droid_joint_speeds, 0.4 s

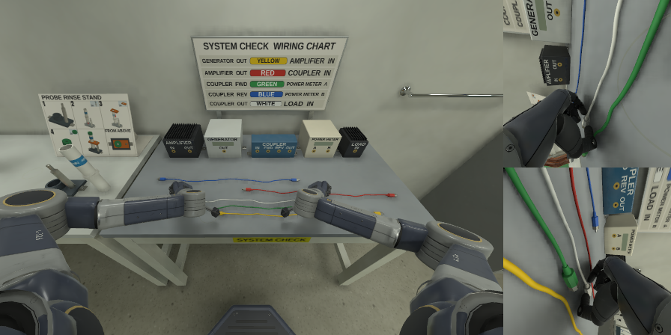R joints 47 63 -105 101 6 -95 45, 504 -292 1, 1 -71 -71, 100 1 1, 12, tips 16 28 106, 17 66 107, 6 43 74, -10 40 66, -21 39 60. L joints 43 78 -116 101 20 -91 59, 501 304 1, 0 71 -70, -100 -1 -1, 12, tips 17 -28 106, 17 -66 107, 6 -44 74, -10 -40 66, -22 -39 60. Torso joints 519. Base. Head 0 44. Camera 113 0 565, 72 0 -69, 0 -100 0

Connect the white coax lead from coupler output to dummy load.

[-0.01, 0.01, 0.02, 0.02, 0.01, -0.02, -0.01, 0.87, 0.003, 0.001, 0.000, 0.000, 0.000, 0.000, 0.000, 0.000, 0.000, 0.000, 0.000, 0.000, 0.000, 0.000, 0.000, 0.00, 0.01, 0.02, 0.01, 0.01, -0.01, -0.01, 0.87, 0.002, -0.001, 0.000, 0.000, 0.000, 0.000, 0.000, 0.000, 0.000, 0.000, 0.000, 0.000, 0.000, 0.000, 0.000, -0.001, 0.000, 0.000, 0.000, 0.00, 0.00]
